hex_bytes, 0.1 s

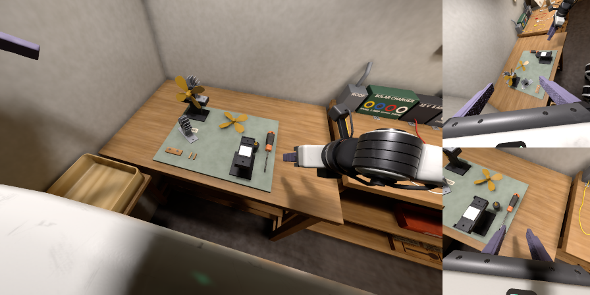R 233 402 262, 1 84 54, 100 0 -2, 56. L -310 72 321, 62 64 45, 25 38 -89, 128. Base. Head 15 53. Camera 551, 0 80 60, 100 0 0

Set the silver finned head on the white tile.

8008008008008008008F18077B29657437598FA000800800800800800
